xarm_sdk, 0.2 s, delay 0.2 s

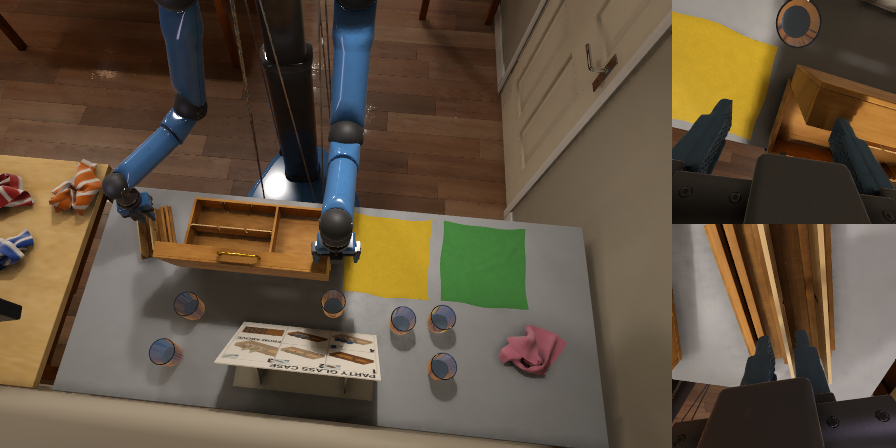R 405 -458 900, -1 1 -100, 27 -96 -1, 22. L 617 164 1105, 0 0 -100, 0 -100 0, 94. Base. Camera 1005 161 2255, -39 0 -92, 1 100 0
right.set_servo_cartesian([405.4, -458.5, 899.8, -179.4, 0.4, 15.4])
right.set_gripper_position(199)
left.set_servo_cartesian([617.0, 163.5, 1105.3, -180.0, 0.0, 0.0])
left.set_gripper_position(850)
base.move(0.0, 0.0, 0.0)

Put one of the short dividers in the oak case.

right.set_servo_cartesian([405.0, -459.1, 876.8, -179.8, -0.2, 15.4])
right.set_gripper_position(144)
left.set_servo_cartesian([617.1, 163.6, 1105.3, -180.0, 0.0, 0.0])
